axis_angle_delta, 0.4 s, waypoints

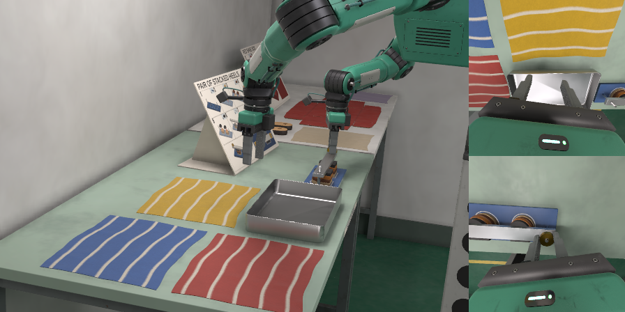R 337 -138 80, 0 0 -100, 35 -94 0, 27. L 421 334 150, 0 0 -100, -8 -100 0, 61. Base. Camera -164 1933 614, 36 -90 -26, -92 -38 6

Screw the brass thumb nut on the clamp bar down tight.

right position: 0.0 -0.1 -0.2; rotation: -0.01 0.01 -1.00 27.1; gripper: 1.2
left position: 0.0 0.0 0.0
base: 0.0 0.0 0.0
